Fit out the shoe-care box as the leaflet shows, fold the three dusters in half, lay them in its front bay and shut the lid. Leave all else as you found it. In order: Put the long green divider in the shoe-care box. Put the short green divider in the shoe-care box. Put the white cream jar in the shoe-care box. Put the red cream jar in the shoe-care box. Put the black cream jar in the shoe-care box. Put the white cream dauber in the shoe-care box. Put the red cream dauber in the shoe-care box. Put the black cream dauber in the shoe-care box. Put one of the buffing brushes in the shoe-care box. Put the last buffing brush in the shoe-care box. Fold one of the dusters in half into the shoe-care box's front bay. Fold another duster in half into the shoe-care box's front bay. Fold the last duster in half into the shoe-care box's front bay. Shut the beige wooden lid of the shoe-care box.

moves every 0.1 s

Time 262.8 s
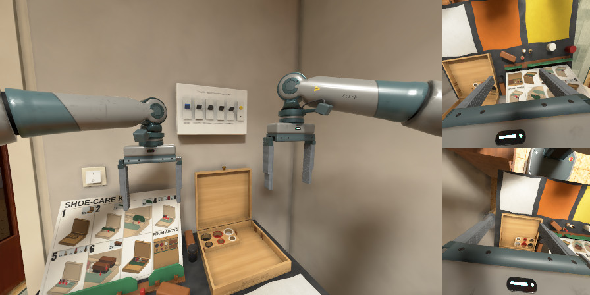C506 R550539354500600500406500467128e615499305 L452554354500600500406500467128e406502284 E481505

R499499499 L499499499
E504510
E513535
E524568
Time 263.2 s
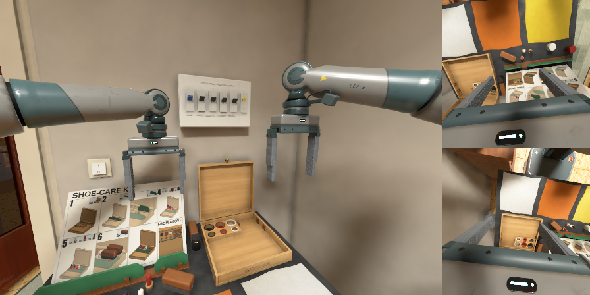C511 R554538352500600500405500470128e617497301 L456553355500600500405500470128e408500287 E483510

L500499498 E534597
E540612
E539608
E530585
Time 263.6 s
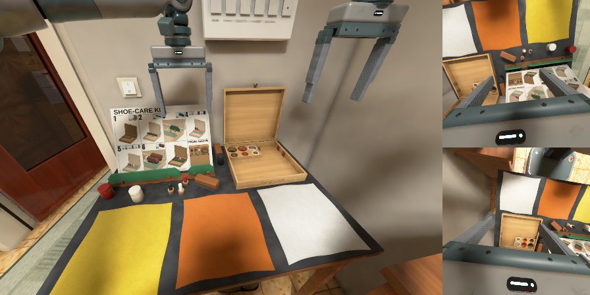C537 R573527343500600500401500485128e628486283 L477542362500600500401500485128e419489301 E492536

hold
R499499498
hold
hold
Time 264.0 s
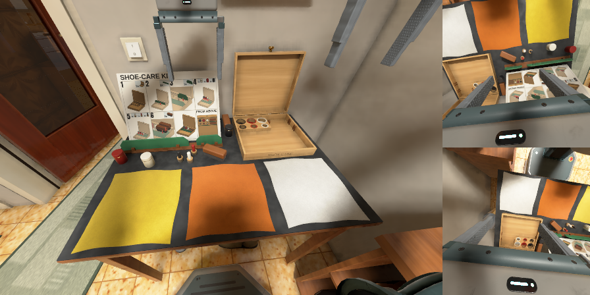C544 R578524341500600500401500489128e630484279 L482539363500600500401500489128e422487306 E494543

hold
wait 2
B500500502
B500500513
B500500530
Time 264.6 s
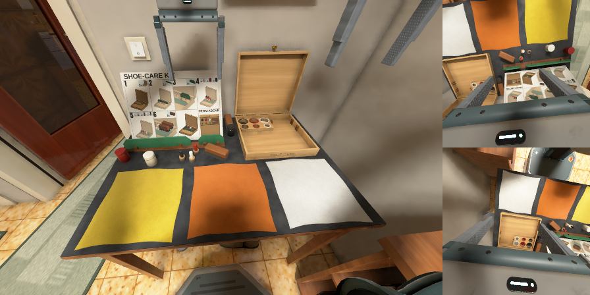C544 R578524341500600500401500489128e630484277 L482539363499600500401499489128e422487307 E494543

B500500546
B500500557
B500500562
B500500561
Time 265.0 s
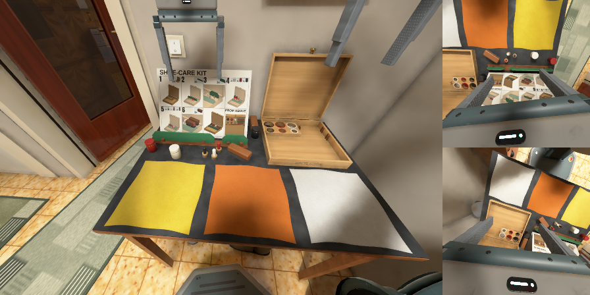C544 R578524341500600500401500489128e631484276 L482539364500600500401500489128e424487307 E494543

L500499498 B500500553
B500500540
B500500523
hold
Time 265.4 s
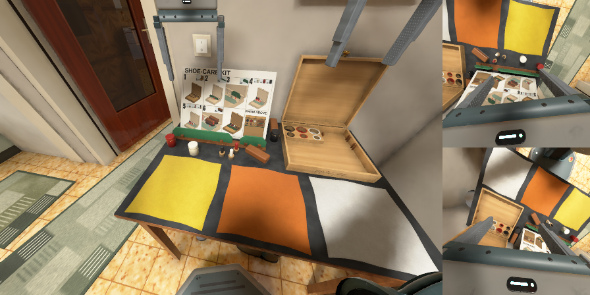C544 R578524341500600500401500489128e630484278 L483539363500600500401500489128e422487306 E494543

hold
hold
hold
hold
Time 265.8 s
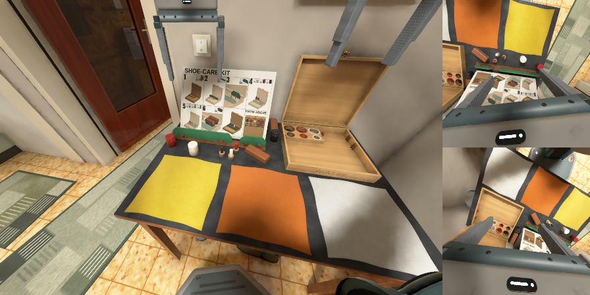C544 R578524341500600500401500489128e630484279 L482539363500600500401500489128e422487306 E494543

hold
hold
E498500
E482499
E455497
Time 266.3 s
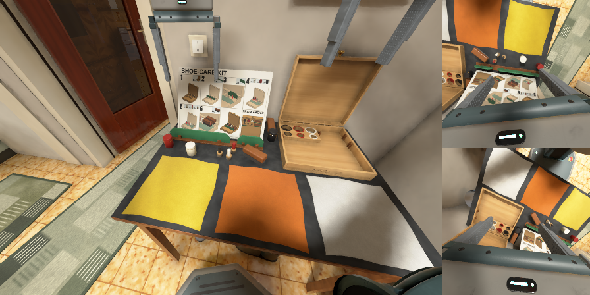C544 R574524343500600500401500486128e628484284 L477539363500600500401500485128e419487303 E492543

E431494
E425494
E443495
hold
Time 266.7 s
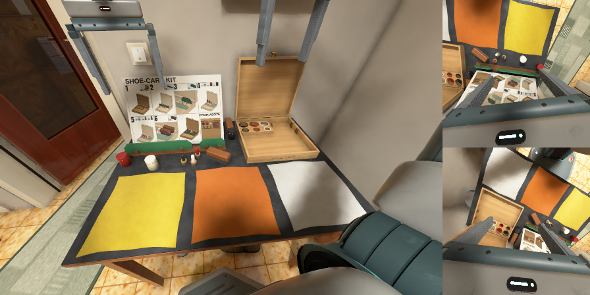C542 R538525359500600500409500458128e607484316 L440539350500600500409500458128e401487276 E476541

hold
hold
hold
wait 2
R495501499500502500500 L496500497501502500500
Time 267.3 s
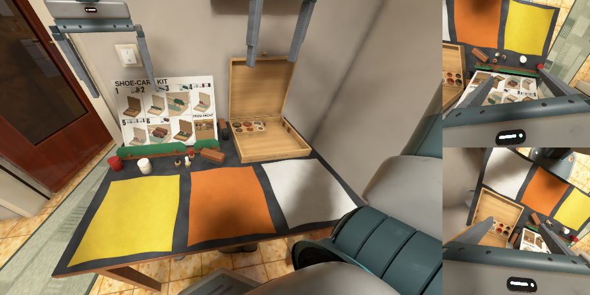C542 R535525359500600500410500456128e605484319 L437540348500600500410500456128e400487273 E474541

R489505499500505500491e493503509 L492500494502505499500
R478511500500510500500e487506517 L485501490503509499500
R468516501500514500489e481505520 L479502487505513498500
R461521502500518500500 L474503484506516498500
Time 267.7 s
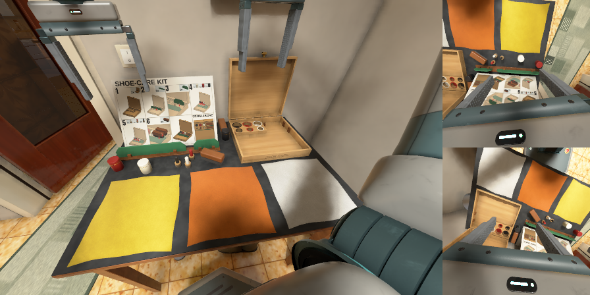C542 R527529360500600500406500467112e601485323 L432540346501600504406502466128e394488270 E474541

R457523502500520500493 L471503482507518498500
R456524502501521500500 L470503481507519498500
R456525502501521500493e467500518 L470503481507519497500
R455525502500521501500 L470504481507519497500
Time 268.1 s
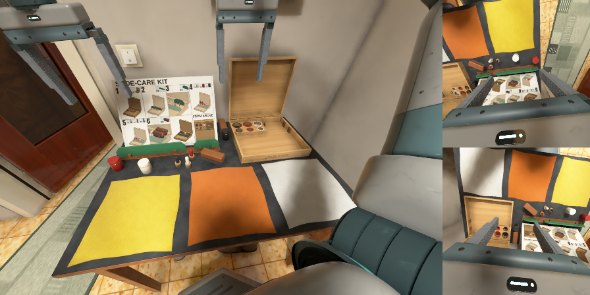C542 R513537361501600500400501491098e591484328 L423542340506599511401507488128e380492261 E474541

R455525502500521501493 L470504481507519497500e464517471
R455525503500521501500 L470503481507520498500
R455524502501521501493 L470502480507520498500
R455524502501521501500 L470502480507519498500
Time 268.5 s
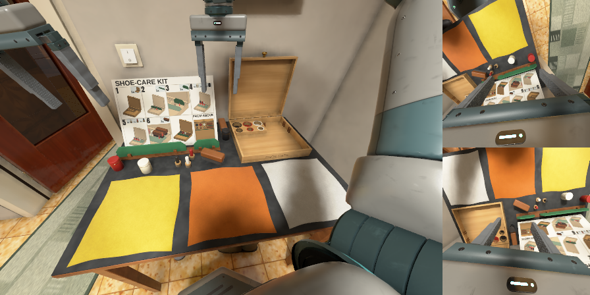C542 R498546362500600500401500516084e579483332 L413543334512598518401510512128e368497250 E474541

R455525502500521501492e456496508 L470504480506519498500
R455525503500521500500 L471504481506519498500
R456525503500521500493e455502510 L471503481507519498500
R456524503501521501500e457506511 L471502481507519497500
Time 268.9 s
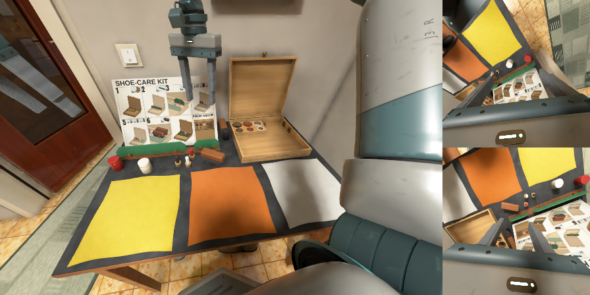C542 R483554363501600499408501539069e565482334 L403544328519596522407510534128e359505240 E474541

R457524502501521501494e457507510 L471503480507519497500
R458523502501521501500e457508509 L472503480507519498500
R459522501500521501494e459514512 L472503480507519498500
R460521501500521501500e460515511 L472503480507519498500
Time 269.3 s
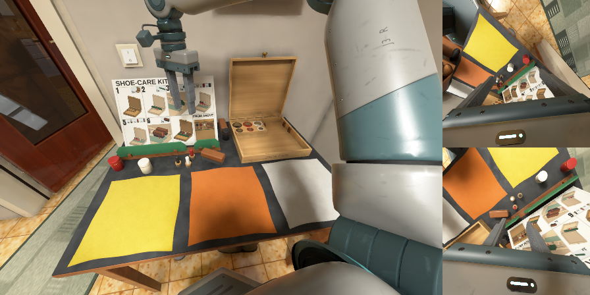C542 R469562364501600500421501561057e551484338 L393545321527593525417509555128e351514231 E474541

R460521501500521501493 L472503480507519498500
R460520501501521501500 L472503480506519498500
R461520501501521500494 L472502480507519498500
R461520501501521500500 L472503480507520498500e491517482
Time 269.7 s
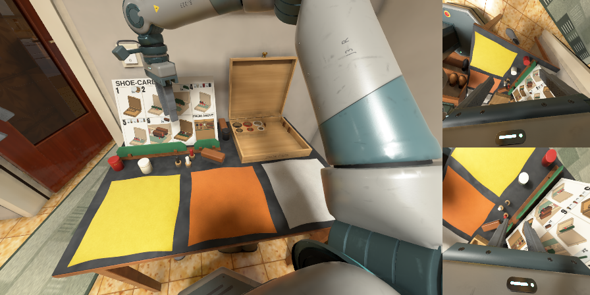C542 R455569365501600500438500578044e537488339 L383547315535590525432506573128e347521223 E474541

R461520502500521501494 L473502480507519498500
R461521501500521501500 L474502481506519498500
R461521502500521501494e458521502 L476502482506517498500
R460520502501521501500e460527505 L481502485505514499500
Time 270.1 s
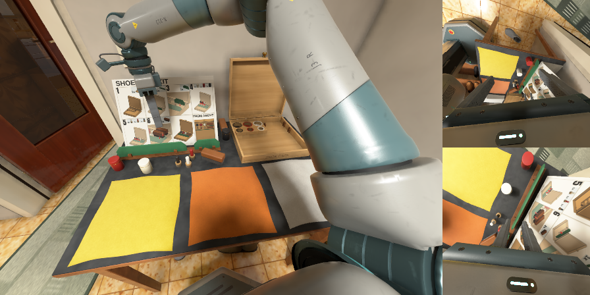C542 R442577365501600499459501591032e523493338 L374548309543587524449501586128e344526217 E474541

R461520501501521501495e461530505 L486501489503510499500
R464523501501520501500e462529502 L493500494
R468527500500517501500e463526498
R478533501500512500500e471524500
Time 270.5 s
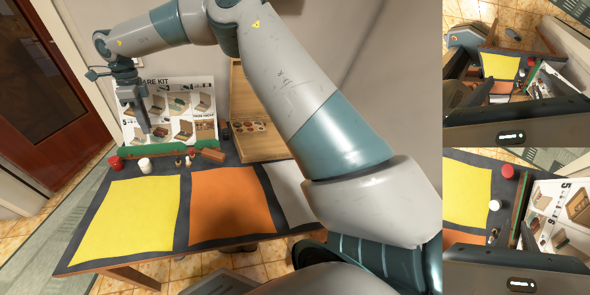C542 R429585366500600500480500598027e511501339 L371548307545587522455500589128e344528215 E474541

R487537500501507500500
R495534500
R499526499 L502499499
R501514499500500501500
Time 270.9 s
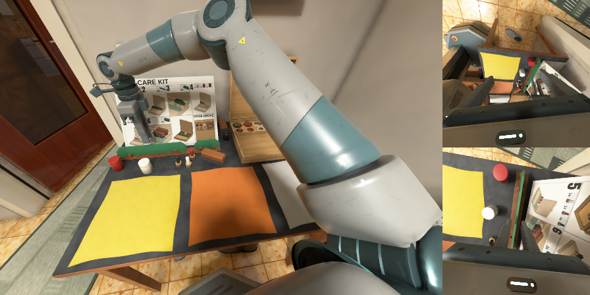C542 R427596366501600500484500599027e506507340 L371549306545587522455500589128e344528215 E474541

R501506499
hold
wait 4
R502498499 L502498499
L503498499
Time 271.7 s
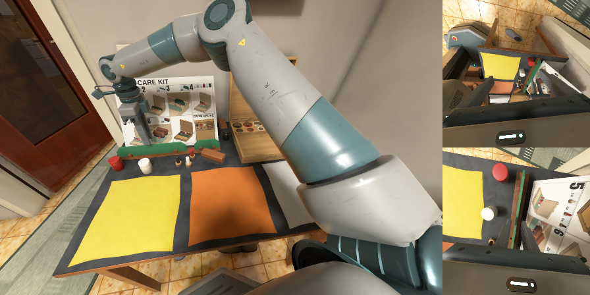C542 R427597366500600500484500599027e506508341 L371549306545587522455500589128e344528215 E474541

R502498499
R502498499
hold
hold
R501502499
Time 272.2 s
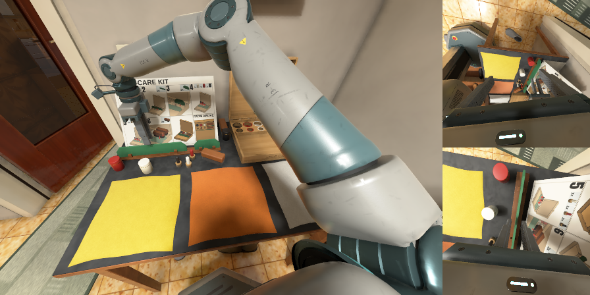C542 R427597366500600500484500599027e506508341 L372548306545587522455500589128e344528215 E474541

R502506500e499510505
R502513500e501517509
R502518500e501518509
R502522500e498517507
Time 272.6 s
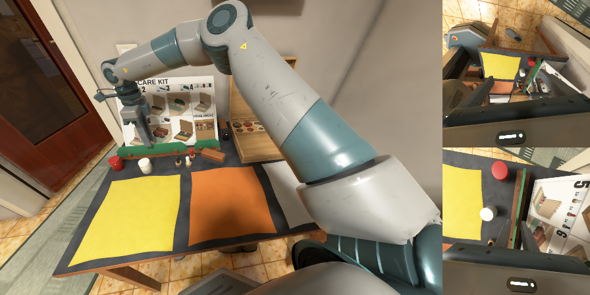C542 R427600366500600500484500599027e507511343 L372548306545587522455500589128e344528215 E474541

R502522500500501500500e498516506
R502518500e497513504
R502512500
R502507500
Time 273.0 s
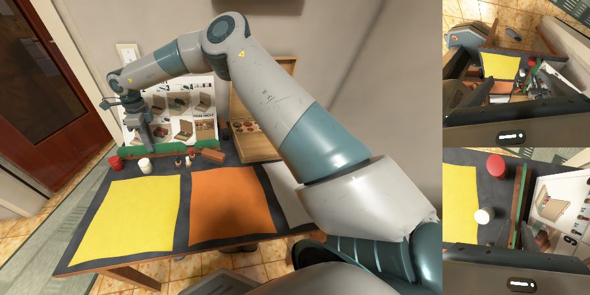C542 R428607366500600500485500599027e507514344 L372548306545587522455500589128e344528215 E474541

hold
hold
R501499499501500501473
hold
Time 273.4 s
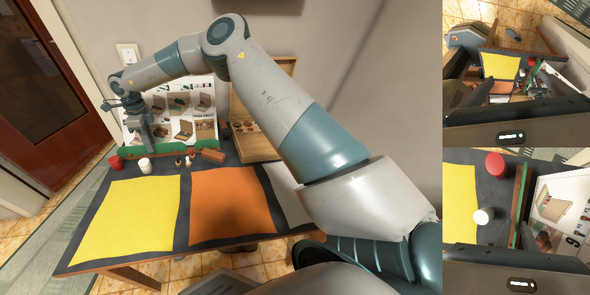C542 R428608366500600500485500599027e507515344 L372548306545587522455500589128e344528215 E474541

hold
R501499499500500500500
hold
hold
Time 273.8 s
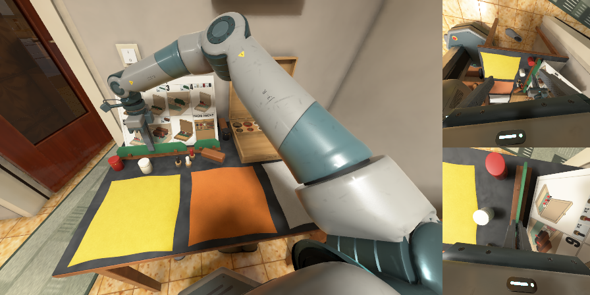C542 R428608366500600501485499599005e507514344 L372548306545587522455500589128e344528215 E474541

hold
R501493500
R502485500
R503471500
R505460500
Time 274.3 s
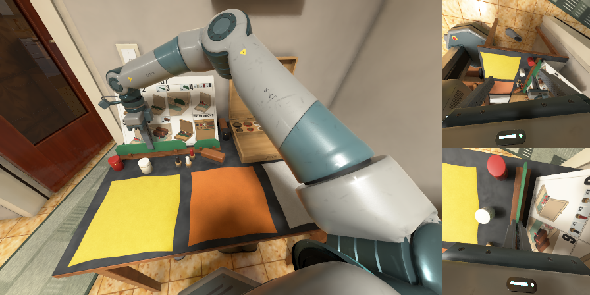C542 R428604366500600500485500599005e508513344 L372548306545587522455500589128e344528215 E474541

R510452500
R518452502
R531463504
R542477507e536481505
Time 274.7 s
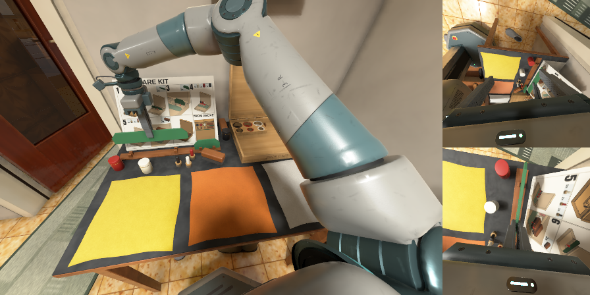C542 R433589367500600501485499599005e514505343 L372548306545587522455500589128e344528215 E474541

R551489508
R556495509
R558497509
R559498510
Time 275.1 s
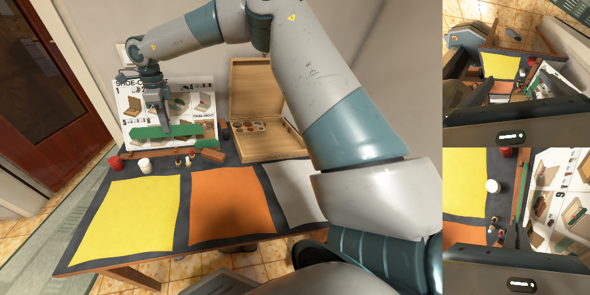C542 R450587370499600501485499599005e530499346 L372548306545587522455500589128e344528215 E474541

R559498510
R558498509e553505510
R558498509e554508509
R559499509e553508507
